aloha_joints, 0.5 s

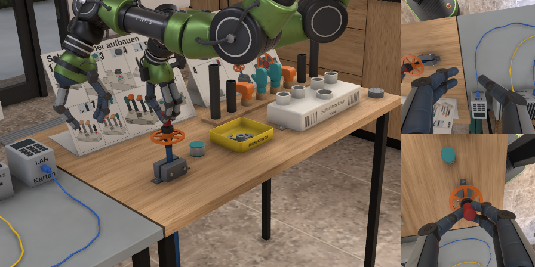R joints -22 13 84 -28 -77 -128, 550 -83 166, -11 1 -99, -86 50 10, 7, tips 0 -14 145, 12 13 146, -12 8 146. L joints -16 29 69 -32 -83 -116, 658 107 228, -5 -6 -100, 65 75 -8, 36, tips 0 27 145, 12 -26 147, -12 -27 146. Torso joints 808. Base. Camera 90 1125 685, 27 -87 -41, -96 -27 -5
[-0.277, 0.514, 1.212, -0.556, -1.453, -2.019, 0.29, 0.000, 0.027, 0.145, 0.012, -0.026, 0.147, -0.012, -0.027, 0.146, -0.376, 0.220, 1.472, -0.492, -1.349, -2.236, 0.06, 0.000, -0.014, 0.145, 0.012, 0.013, 0.146, -0.012, 0.008, 0.146, 0.808, 0.000, 0.000, 0.000]

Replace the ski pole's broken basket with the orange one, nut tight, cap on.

[-0.277, 0.515, 1.209, -0.556, -1.452, -2.019, 0.29, 0.000, 0.027, 0.145, 0.012, -0.026, 0.147, -0.012, -0.027, 0.146, -0.375, 0.219, 1.482, -0.483, -1.346, -2.264, 0.16, 0.000, -0.022, 0.145, 0.012, 0.020, 0.147, -0.012, 0.018, 0.146, 0.808, 0.000, 0.000, 0.000]
